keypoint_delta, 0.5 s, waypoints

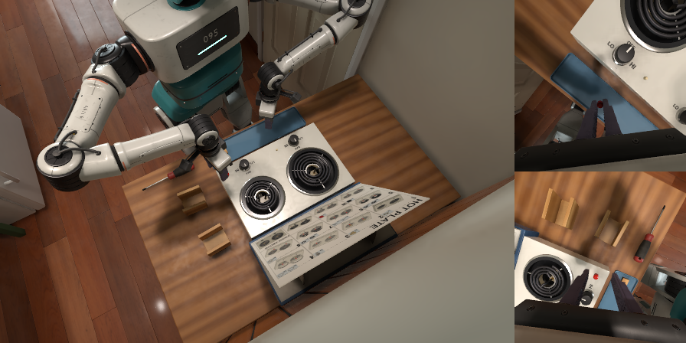R -140 899 369, 0 100 0, -69 1 73, 54. L 30 963 582, 0 100 -1, -21 -1 -98, 14. Base. Camera 1809, -1 93 38, 100 1 0

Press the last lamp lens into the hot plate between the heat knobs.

R457462480536500461461499539 L521469411509500516490500489
